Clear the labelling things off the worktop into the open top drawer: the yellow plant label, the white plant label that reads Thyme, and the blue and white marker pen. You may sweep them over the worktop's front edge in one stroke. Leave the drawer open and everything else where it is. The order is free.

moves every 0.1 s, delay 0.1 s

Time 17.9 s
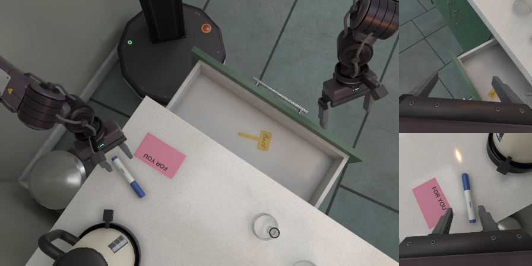C582 R443736262527586458416500446051e360683329 L587723289521582447407500464110e596664397

R503507491 L499499501
R505512484
R505514481
R505515484500501500500
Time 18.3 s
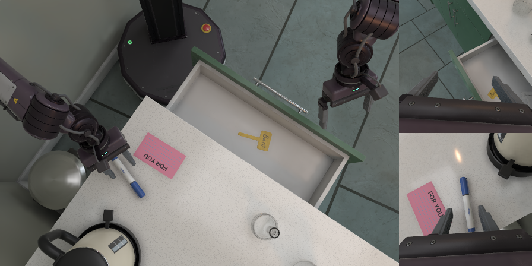C582 R445741257527587458416500446051e363685328 L587723289521582447407500464110e596664397

R503514489
R502513494
R501511498
R500506500
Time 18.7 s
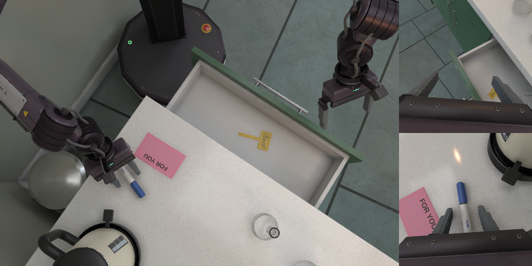C582 R447747252527587458416500446051e367687326 L587723289521582447407500464110e596664397

R499501500
hold
R499499501500500500460
R499499501500500500460
R499499501500500500460
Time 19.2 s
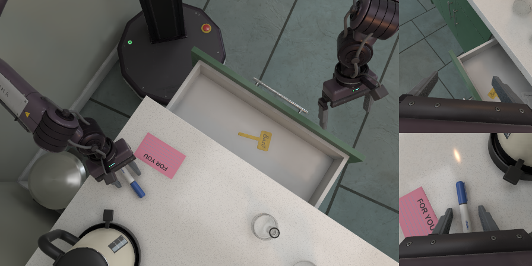C582 R447748252527587458416500446051e367688326 L587723289521582447407500464110e596664397

hold
R499499501500500500463
hold
hold
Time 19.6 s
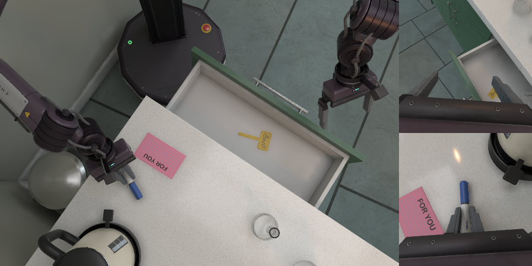C582 R447748252526587458416500446016e367688326 L587723289521582447407500464110e596664397

hold
hold
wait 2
R499494503
R498488506
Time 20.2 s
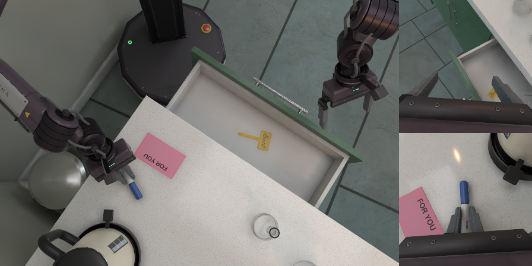C582 R447748252527587458416500446015e367688326 L587723289521582447407500464110e596664397

R497482509
R496480511
R497482510
R497487507
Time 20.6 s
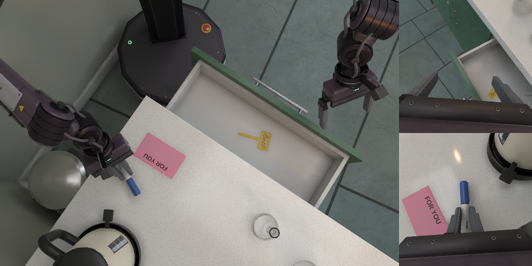C582 R446742255527587458416500446015e365685326 L587723289521582447407500464110e596664397

hold
R499498501
hold
hold
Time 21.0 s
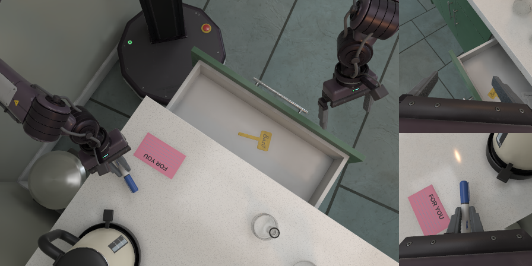C582 R445738257526587458416500446015e364684326 L587723289521582447407500464110e596664397

R506498505
R514497510499499500500
R524496517499498500500
R532495522500498500500
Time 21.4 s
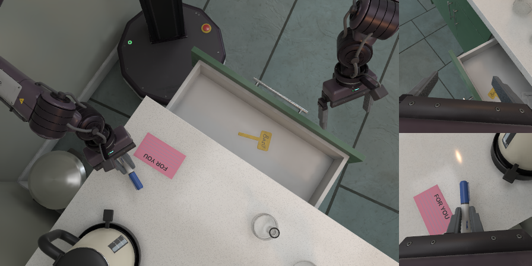C582 R449738259527587458416499446015e366685325 L587723289521582447407500464110e596664397

R540494526500498500500
R545494529500497500500e528496480
R547495530500497500500e530485476
R546496530501497500500e533479475
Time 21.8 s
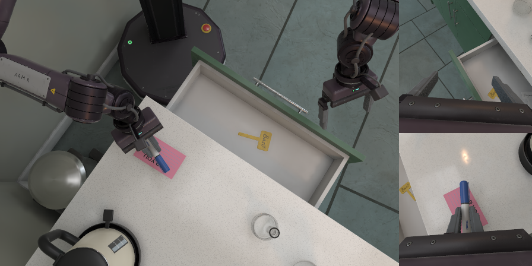C582 R468735271529586459418499442015e375686319 L587723289521582447407500464110e596664397

R546497531501497500500e536477476
R545497531500497500500e540476479
R545498531500497500500e545479483
R545500530500497499500e547482488
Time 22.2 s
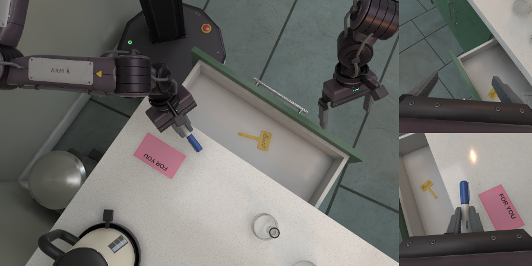C582 R489734284530587460421499439015e391676309 L587723289521582447407500464110e596664397

R546502530500497499500e548482491
R544506529500497500500e549490496
R536520524500498500500e540507502
R526535517500498499500e526520506
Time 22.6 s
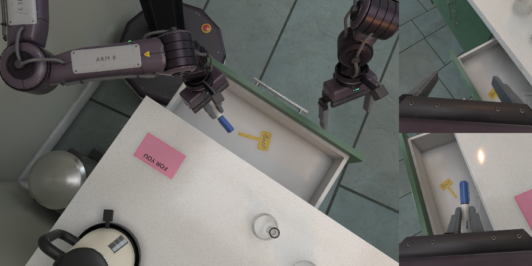C582 R509737296532587461423500436015e413669305 L587723289521582447407500464110e596664397

R511546506e508527507
R499552498e497528507
R494553495
R494551495500500500500
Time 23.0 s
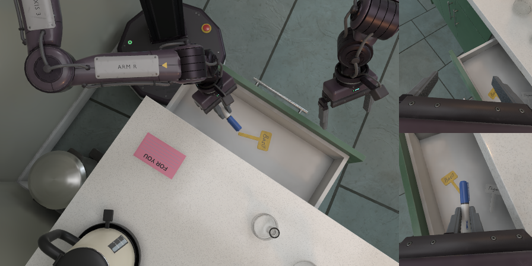C582 R514755298532587462424500435015e419679308 L587723289521582447407500464110e596664397

R495543496
R496534497
R496526498
R496520499
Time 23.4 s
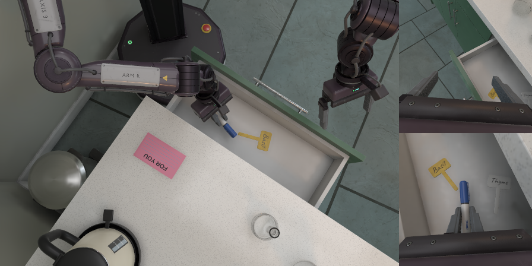C582 R512776296532587462424500435015e419686310 L587723289521582447407500464110e596664397

R497516500
R498512499
R498506500
hold
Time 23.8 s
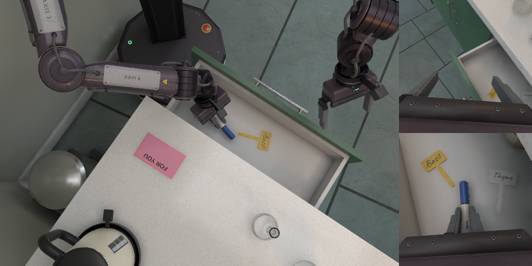C582 R512783295532587462424500435015e419689311 L587723289521582447407500464110e596664397

hold
hold
R499499500500500499527
hold
hold
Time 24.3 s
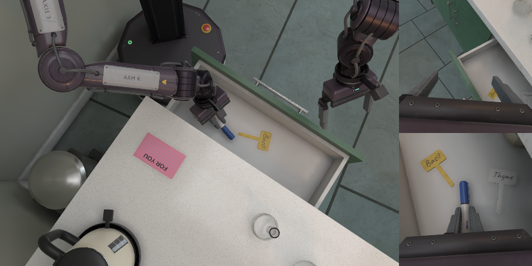C582 R512783295533587462424500435015e419689311 L587723289521582447407500464110e596664397

hold
hold
hold
R499495501
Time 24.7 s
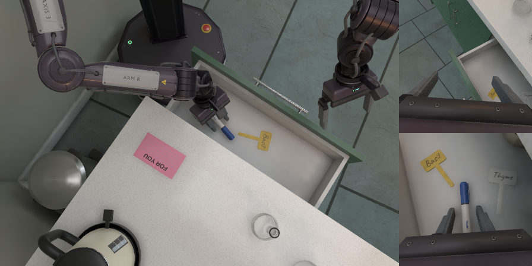C582 R512783295533586462424500435042e419689311 L587723289521582447407500464110e596664397

R500488502
R501477503
R501466505
R502456505
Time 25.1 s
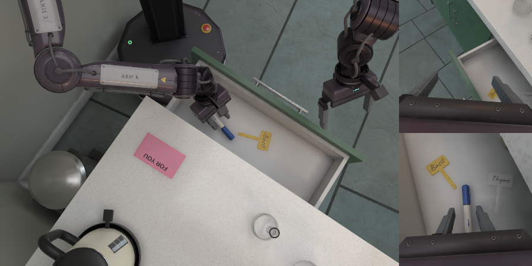C582 R512776296533586462424500435042e418687311 L587723289521582447407500464110e596664397

R502449505
R502445506
R501444507
R498445509500499501540
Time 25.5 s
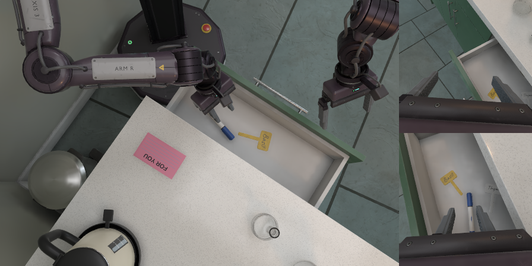C582 R513753298534586462424501435042e417681308 L587723289521582447407500464110e596664397

R493446511500498501540e504467493
R490450513500497500540e499456492
R488456512500497500540e496452494
R488466511500497501540e497457497
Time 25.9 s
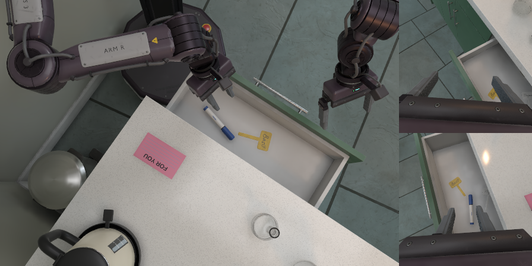C582 R511731303535586463427500432048e417667305 L587723289521582447407500464110e596664397

R491477508500498501540e498466500
R495487505501499501540e499478501
R498494502e501489501
R499498501500500500500e501499500
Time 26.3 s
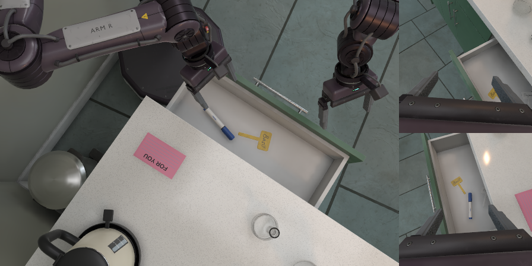C582 R508722305535587464428500430092e416652305 L587723289521582447407500464110e596664397

Re500501500
hold
hold
hold
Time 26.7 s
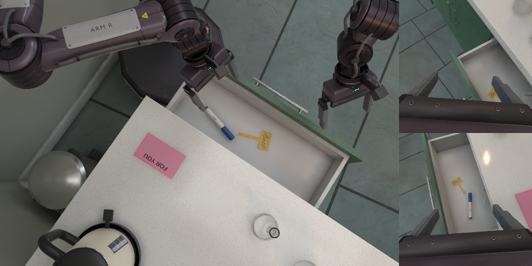C582 R508722305535587464428500430109e416651305 L587723289521582447407500464110e596664397

hold
hold
hold
hold
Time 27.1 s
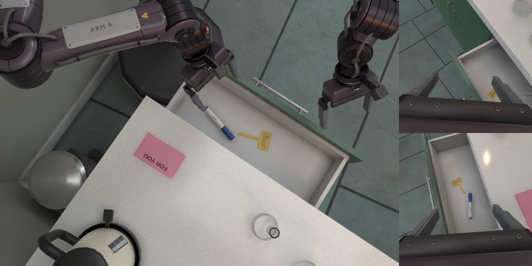C582 R508722305535587464428500430109e416651305 L587723289521582447407500464110e596664397

hold
hold
hold
hold
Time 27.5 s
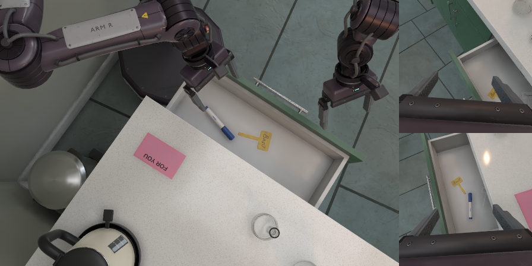C582 R508722305535587464428500430109e416651305 L587723289521582447407500464110e596664397

done
